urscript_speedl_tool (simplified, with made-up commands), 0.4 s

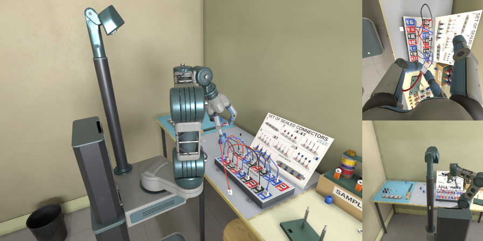R 186 378 809, 45 88 18, 83 -34 -44, 10, tips 0 -13 156, 99 0 155, 0 16 157, -98 0 156. Base. Camera 731, -2 40 92, 100 5 0

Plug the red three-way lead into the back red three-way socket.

speedl(in_tool([-0.129, 0.243, 0.032, 0.04, -0.45, 0.79]), a=5)
rq_move(255)
set_thumb([0.000, 0.000, 0.000])
set_index([0.000, 0.000, 0.000])
set_middle([0.000, 0.000, 0.000])
set_ring([0.000, 0.000, 0.000])
set_base([0.000, 0.000, 0.000])
